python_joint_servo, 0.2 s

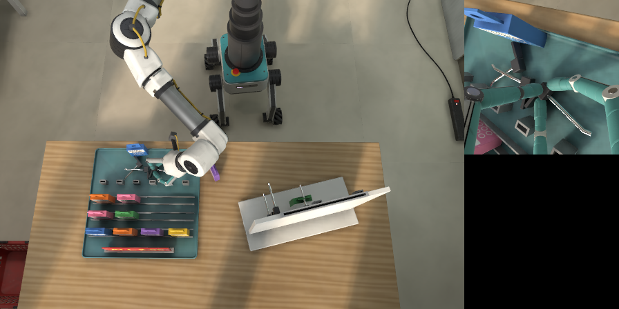R joints 99 30 -114 73 81 -101 -30, 673 -388 22, -18 -57 -80, 25 76 -60, 10, tips 0 -5 198, 13 6 200, -13 6 199. Torso joints 267. Base. Camera 997 -165 1139, -30 3 -95, 10 99 0
arm.servo_j([1.733, 0.528, -1.989, 1.273, 1.408, -1.764, -0.520])
arm.gripper.move(0.010)
arm.move_thumb(0.000, -0.005, 0.198)
arm.move_index(0.013, 0.006, 0.200)
arm.move_middle(-0.013, 0.006, 0.199)
torso.move(0.267)
base.move(0.000, 0.000, 0.000)

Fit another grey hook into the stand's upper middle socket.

arm.gripper.move(0.000)
arm.move_thumb(0.000, 0.002, 0.196)
arm.move_index(-0.004, -0.001, 0.193)
arm.move_middle(0.003, 0.000, 0.194)
